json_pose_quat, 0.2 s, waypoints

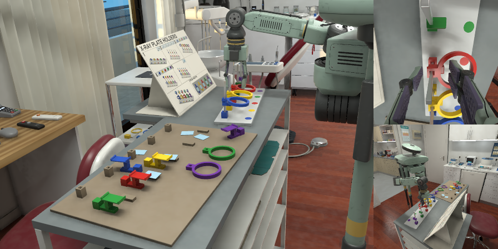R 706 -186 91, 3 1 -100, -89 -46 -4, 49. Base. Camera -137 894 468, 67 -64 -37, -71 -70 -7
{"arm": {"position": [0.706, -0.186, 0.091], "rotation": [0.013, -0.854, 0.520, -0.012], "gripper": 0.049}, "base": [0.000, 0.000, 0.000]}

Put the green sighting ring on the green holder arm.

{"arm": {"position": [0.704, -0.184, 0.107]}}
